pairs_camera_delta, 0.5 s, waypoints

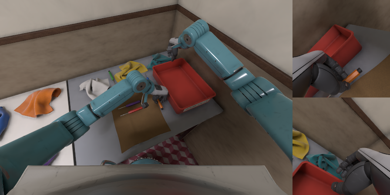R 139 -225 622, -1 47 88, -17 -87 46, 23, tips 15 28 124, 21 66 126, 4 66 125. L 71 19 611, 2 53 85, -93 32 -18, 9, tips 15 -34 125, 21 -57 126, 4 -58 125. Base. Head 0 57. Camera 554, 0 -54 -84

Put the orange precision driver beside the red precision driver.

R: position x=+0 y=+0 z=+0 grip=+1 thumb thumb_x=+0 thumb_y=+1 thumb_z=+0 index index_x=+0 index_y=+0 index_z=+0 middle middle_x=+0 middle_y=-1 middle_z=+0 | L: position x=-43 y=-9 z=-26 rotation rx=+0.1 ry=-12.0 rz=-20.4 grip=-9 thumb thumb_x=+1 thumb_y=-9 thumb_z=-2 index index_x=+0 index_y=+6 index_z=-2 middle middle_x=+0 middle_y=+2 middle_z=-1 | base forward=+0 left=+0 turn_left=+0.0
